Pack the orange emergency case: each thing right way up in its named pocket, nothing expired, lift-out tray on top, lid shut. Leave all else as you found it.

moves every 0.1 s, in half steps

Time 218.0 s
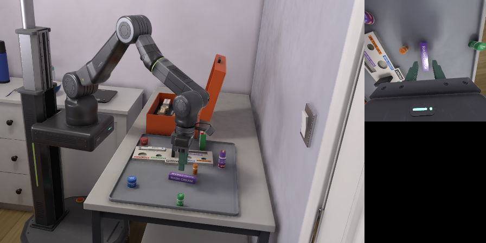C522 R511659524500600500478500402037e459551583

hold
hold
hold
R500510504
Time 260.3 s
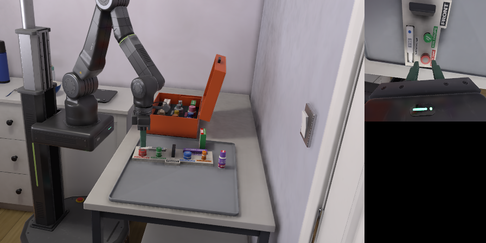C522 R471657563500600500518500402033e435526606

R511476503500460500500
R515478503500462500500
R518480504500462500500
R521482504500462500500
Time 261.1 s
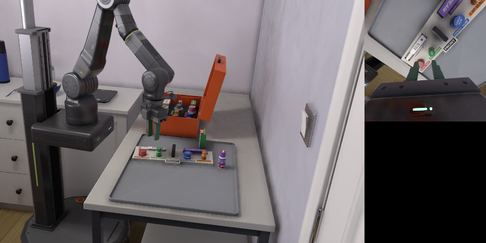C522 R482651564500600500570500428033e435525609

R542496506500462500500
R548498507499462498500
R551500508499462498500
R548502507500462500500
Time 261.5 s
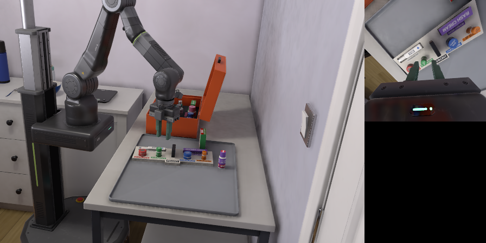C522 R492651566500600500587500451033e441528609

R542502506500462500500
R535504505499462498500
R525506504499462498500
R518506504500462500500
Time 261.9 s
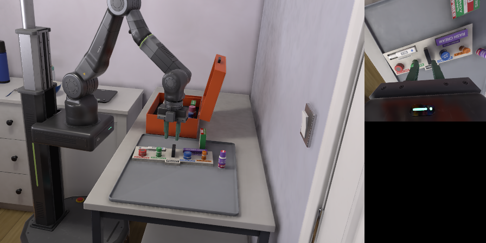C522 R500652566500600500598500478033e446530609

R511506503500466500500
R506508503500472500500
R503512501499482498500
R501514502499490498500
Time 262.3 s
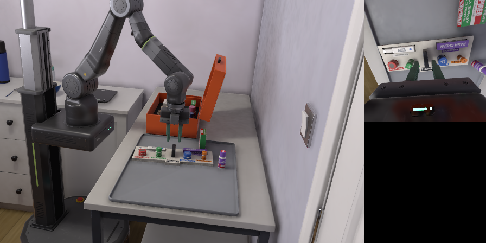C522 R501655566500600500600500497033e448532608

R498510501500496500500
hold
hold
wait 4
R500514500
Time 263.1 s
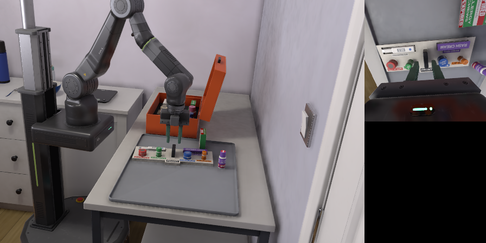C522 R501656566500600500600500497033e449532608

R500532500
R500542500
R498542501
R498538501
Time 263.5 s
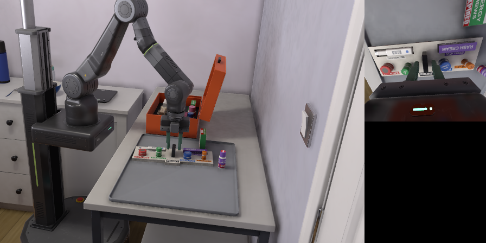C522 R502664566500600500600500497033e453536606

R498532501
R498516501
hold
R499498503
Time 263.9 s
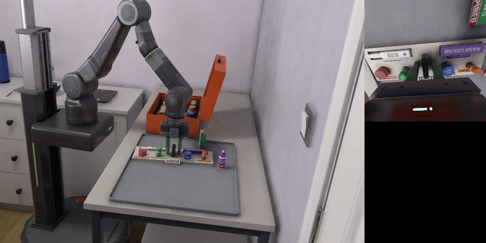C522 R501668566500600500600500497033e456538605

R499498503500500500492
hold
hold
R498500501500500500492
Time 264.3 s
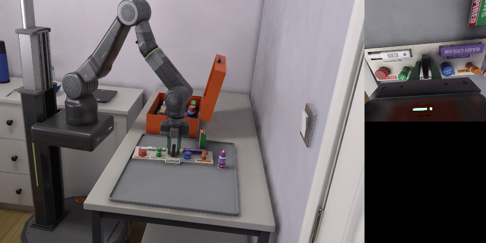C522 R502668566500600500600500497025e456538605

hold
R498498501500500500493
hold
R498498501500500500495
hold
R498498501500500500495
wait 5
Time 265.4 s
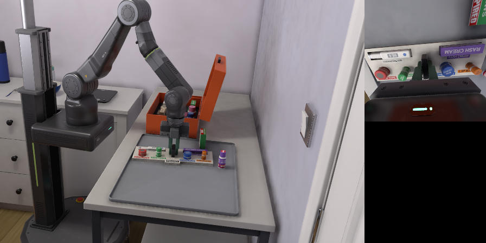C522 R502668566500600500600500497013e456538605

R498484501
R498470501500502500500
R498460501499510498500
R499454503499518498500
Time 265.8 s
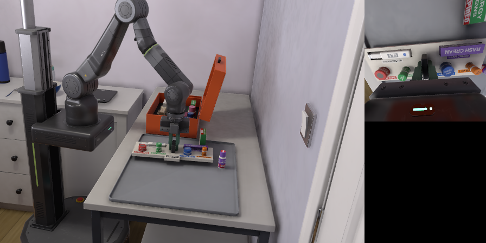C522 R501662566500600500600500492013e453536606

R499448505500526500500
R499448507500534500500
R500450509500538500500
R501452513500538500500
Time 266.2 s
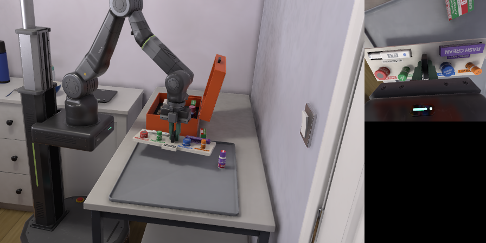C522 R502653567500600500596500471013e448531609

R501456518500538500500
R502458520500538500500
R502462524500536500500
R501466527502536499500
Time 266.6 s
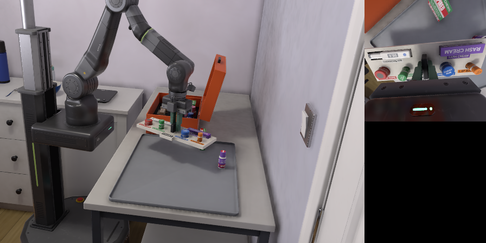C522 R502644572500600500582500442013e443528613

R502470529502538499500
R503474533500538500500
R505478536500538500500
R504480539500538500500
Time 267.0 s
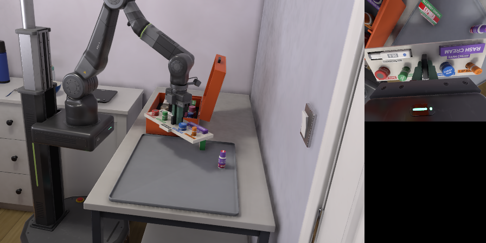C522 R503639579500600500561500421013e440525617

R506482543500538500500
R505486545500538500500
R505490550500538500500
R506494552500538500500
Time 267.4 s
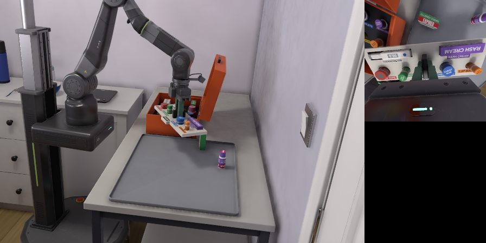C522 R505636589500600500536500407013e438524622

R506496554500538500500
R506498554502536499500
R506496554502536499500
R507496556500538500500
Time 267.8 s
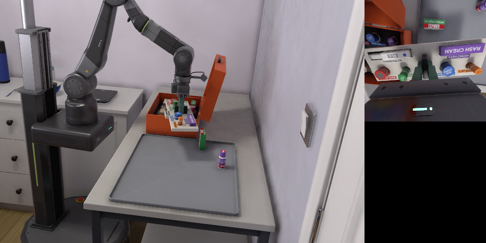C522 R507636601500600500509500400013e437523627

R508496558500538500500
R508498562500532500500
R511498579502520499500
R513498600
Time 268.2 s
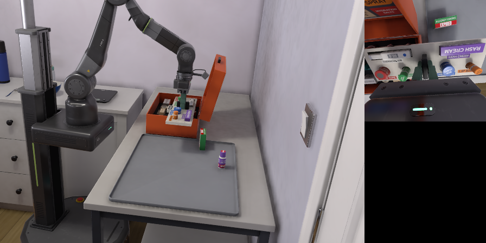C522 R509636617500600500489500401013e437523632

R515496611
R517496610
R515498604
R512500599
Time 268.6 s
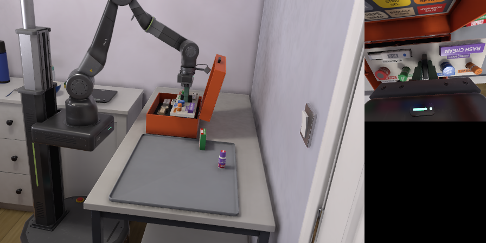C522 R513637640500600500489500401013e437523641

R511502588
R510504575
R509508560
R506510547
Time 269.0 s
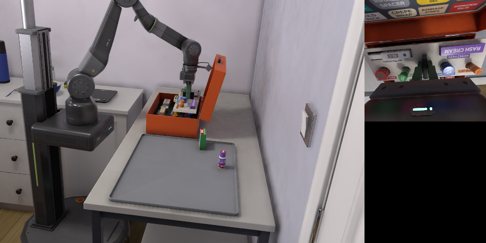C522 R515638655500600500489500401013e440525648

R501514527500500500500
R499516507
hold
R498502497
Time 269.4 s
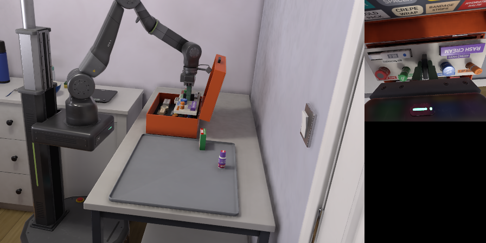C522 R516641658500600500489500401013e442527650

hold
hold
hold
hold
R496496498
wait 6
R497502499
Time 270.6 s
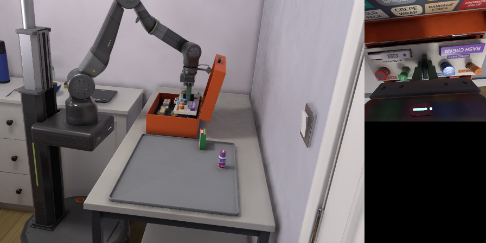C522 R516641657500600500489500401013e442527650

R499508498
R499512498
R499512498
R500510500
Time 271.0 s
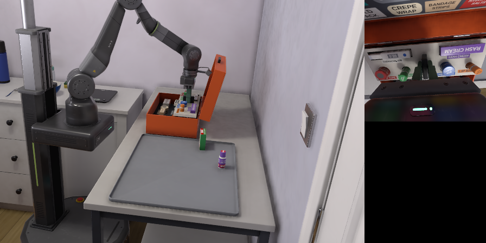C522 R516645657500600500489500401013e444528650

R500508500
R497508499
R496508498
R497504499
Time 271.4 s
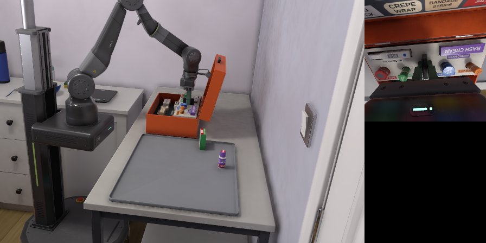C522 R516647657500600500489500401013e445528651

hold
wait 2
R497500499500500500512
hold
hold
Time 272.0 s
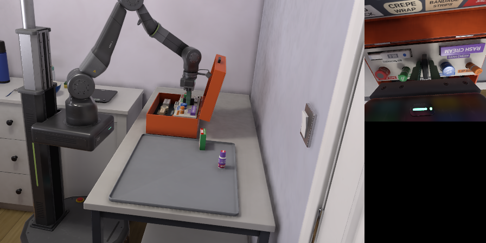C522 R516647657500600500489500401025e445529651

hold
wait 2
R499478498
R499454498502500499540
R496426498502500499540
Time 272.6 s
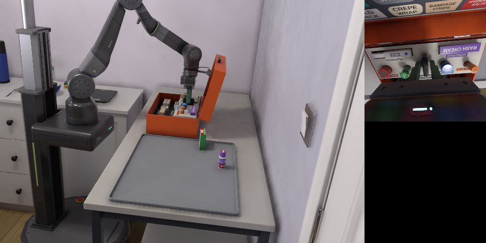C522 R516643657500600500489500401025e443527650

R496406498500500500540
R499392498500500500540
R502390499500500500525
R503388498
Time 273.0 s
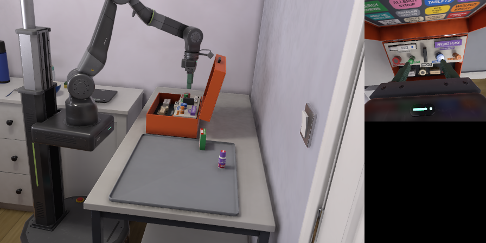C522 R516621657501600501489501401080e433522647

R508388498
R512390498
R517392497
R528394496
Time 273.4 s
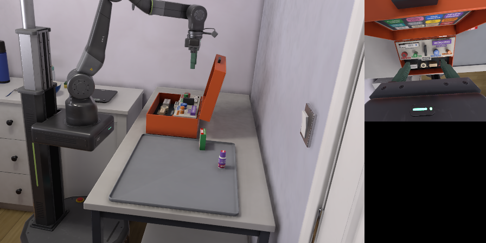C522 R519597657501600500489501401080e429520645

R540402493
R566428490
R586456490
R591486490
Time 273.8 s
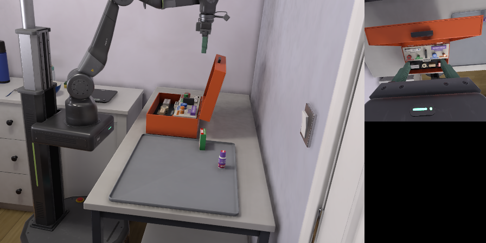C522 R532581656500600501489501401080e440525646

R580504491
R556516493
R529518495
R510510497
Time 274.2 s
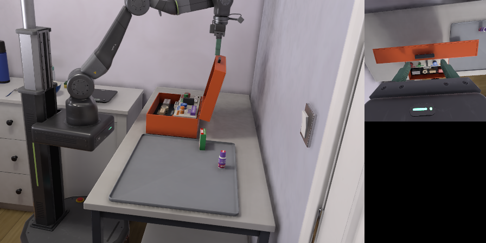C522 R545583654500600500489500401080e453533648

hold
hold
hold
R501510497
R503520498
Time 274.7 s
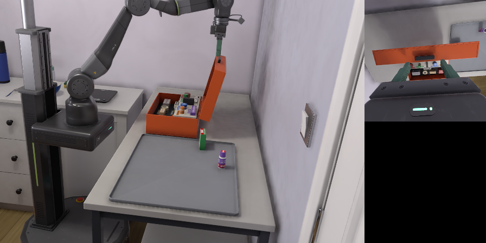C522 R546584654500600500489500401080e453533648

R506524499
R506524499
R505524497
R503520498
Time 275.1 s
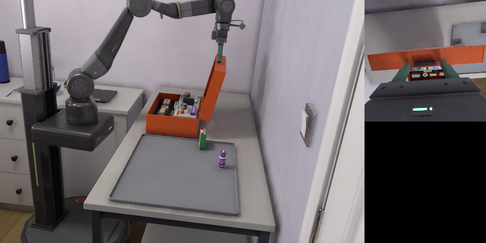C522 R548590654500600500489500401080e455534648

R502510499
hold
hold
R497498499500500500460
R497498499500500500460
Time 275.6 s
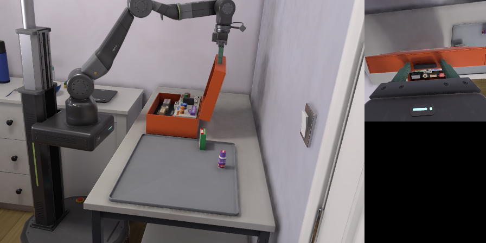C522 R548591654500600500489500401080e456535648

R497498499500500500460
hold
R496498498499500498460
R496498498499500498490
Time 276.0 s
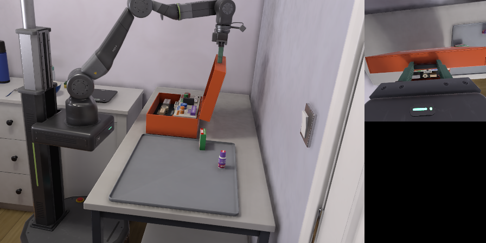C522 R548591654500600500489500401058e455534648

R498498497500500500490
R498498497500500500490
hold
hold
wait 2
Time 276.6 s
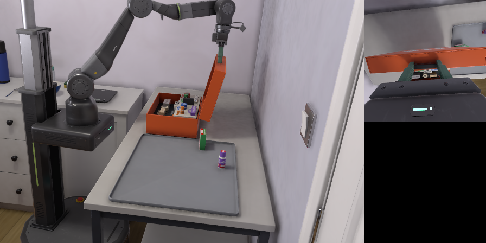C522 R548591654500600500489500401058e456535648

R486496499499500498500
R470492501498500497500
R449488504500500496500
R433488504499500498500
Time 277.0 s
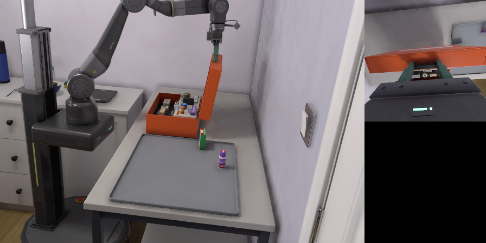C522 R542590655505600500489500401058e448530648

R421490506500500496500
R413494506501500493500
R409500506499500494500
R410506508499500494500
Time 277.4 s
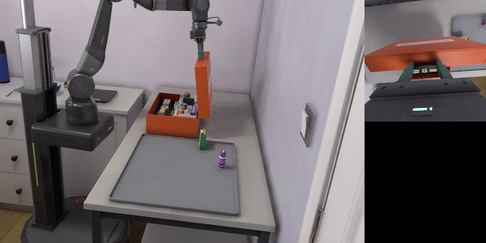C522 R524590657512599499489500401058e429520645

R412512507499500494500
R412518507500500496500
R413526506500500496500
R416530506500500496500
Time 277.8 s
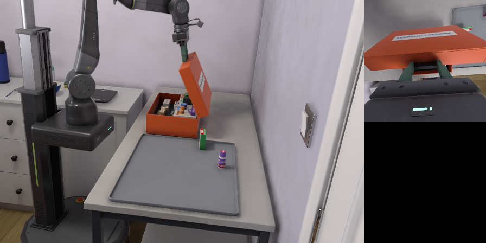C522 R507594659520598498489500401058e410515641

R420536504500500496500
R418544505500500500500
R420552504501500502500
R422560505501500506500
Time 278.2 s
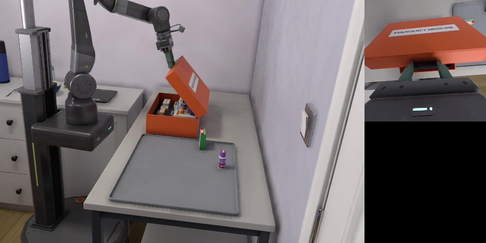C522 R492604660530595497489500401058e395513634

R431564505500500504500
R438566505502500503500
R445574504502500503500
R451576503500500500500
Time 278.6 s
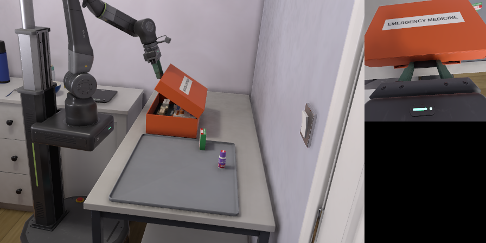C522 R479618661534594497490500401058e390513631

R458578503499500498500
R464578502500500500500
R473572501501500502500
R482562501500500500500
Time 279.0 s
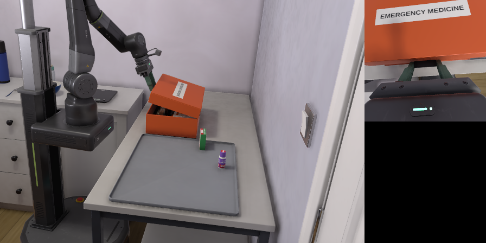C522 R473633662539592496490500401058e393513633

R488550500
R493542499500500500500
R496536500
R497534499500500500500
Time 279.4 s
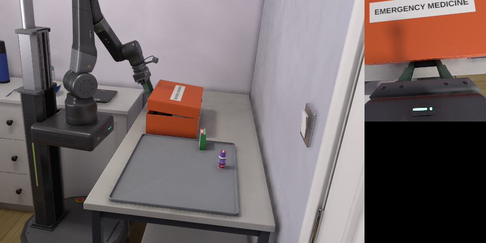C522 R471641662541591496490500401058e400514639

R497532499500500500500
R499532498500500500500
R502528499500500500500
R500528500
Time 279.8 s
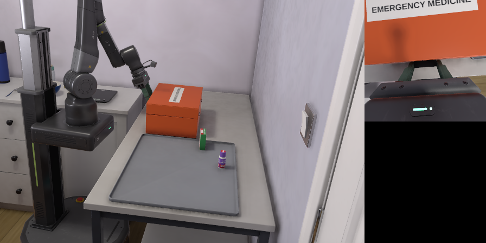C522 R470646662544590495490500401058e405514643

R500522500
R502500499500500500500
hold
hold
hold
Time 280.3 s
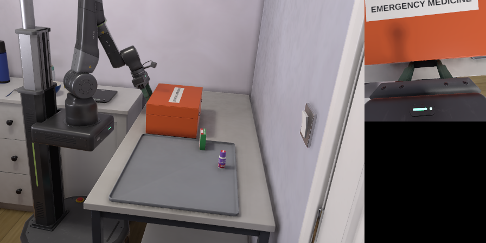C522 R470646662543590495490500401058e406515643

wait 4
R502500499500500500516
R502498499
R496486500501500502500
R488470500501500506500
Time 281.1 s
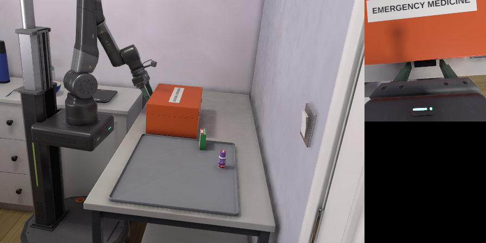C522 R470644662542590496490500401074e404514642

R475454500501500513500
R464444502502500520536
R462442506502500520500
R464444505501500518500
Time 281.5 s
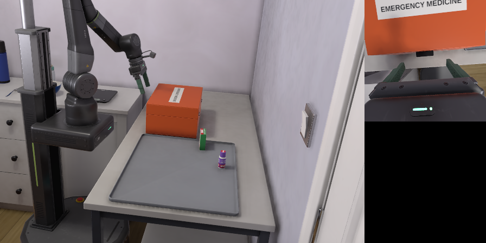C522 R463633663531595497490500401110e390513630

R472456504502500515500
R482468501501500511500
R491484500499500507500
hold
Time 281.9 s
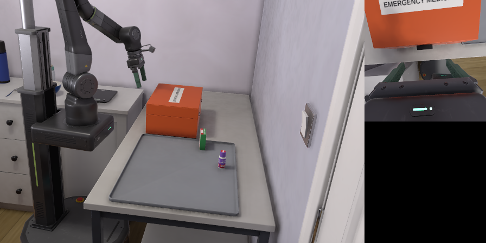C522 R459627664524597498490500400110e384514624

R500500500
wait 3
R502500499
R504500500
hold
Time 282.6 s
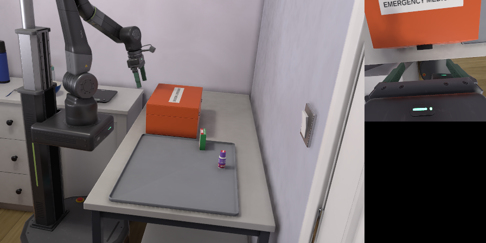C522 R459627664524597498490500401110e384514624

hold
hold
hold
hold
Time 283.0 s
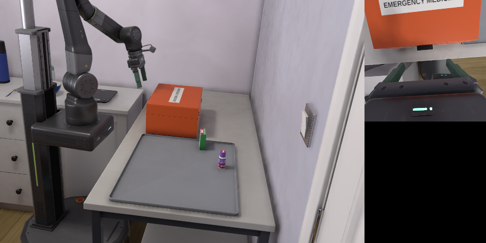C522 R459627664524597498490500401110e385514625

hold
hold
hold
hold
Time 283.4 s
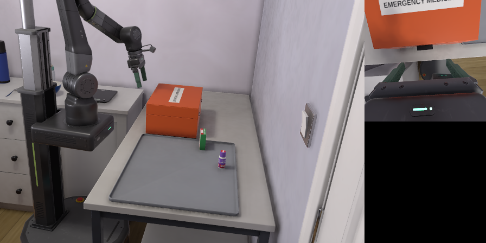C522 R459627664524597498490500401110e385514625

done
